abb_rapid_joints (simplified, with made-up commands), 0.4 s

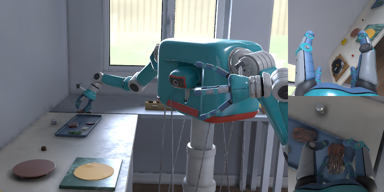R joints -1 50 52 52 56 -73 82, 275 -819 74, 54 -11 -84, -72 -58 -39, 55, tips 0 -32 124, 32 0 123, 0 36 124, -35 0 124. L joints -9 33 52 140 -72 78 -121, 302 359 397, 70 -70 -15, -71 -69 -11, 126, tips 0 73 123, 73 0 123, 0 -73 123, -73 0 123. Torso joints 525. Base. Camera 875 1075 569, -47 -86 -21, -88 47 2
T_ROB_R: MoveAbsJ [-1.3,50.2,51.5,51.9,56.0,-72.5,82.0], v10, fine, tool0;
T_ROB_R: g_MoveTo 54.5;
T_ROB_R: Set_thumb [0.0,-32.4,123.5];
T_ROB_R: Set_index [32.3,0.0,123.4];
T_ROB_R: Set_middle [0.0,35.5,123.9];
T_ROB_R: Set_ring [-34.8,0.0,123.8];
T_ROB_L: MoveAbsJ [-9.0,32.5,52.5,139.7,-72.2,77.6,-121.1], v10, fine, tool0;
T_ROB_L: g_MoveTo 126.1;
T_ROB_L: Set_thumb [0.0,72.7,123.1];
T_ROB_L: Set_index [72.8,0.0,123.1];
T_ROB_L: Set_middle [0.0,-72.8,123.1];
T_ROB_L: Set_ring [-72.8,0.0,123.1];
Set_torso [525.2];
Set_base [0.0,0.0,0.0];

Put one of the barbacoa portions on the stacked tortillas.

T_ROB_R: MoveAbsJ [-5.3,47.0,51.7,66.7,56.5,-78.7,88.3], v150, fine, tool0;
T_ROB_R: g_MoveTo 38.9;
T_ROB_R: Set_thumb [0.0,-32.7,123.6];
T_ROB_R: Set_index [32.6,0.0,123.4];
T_ROB_R: Set_middle [0.0,20.7,120.0];
T_ROB_R: Set_ring [-21.0,0.0,119.4];
Set_base [-0.1,0.0,0.0];
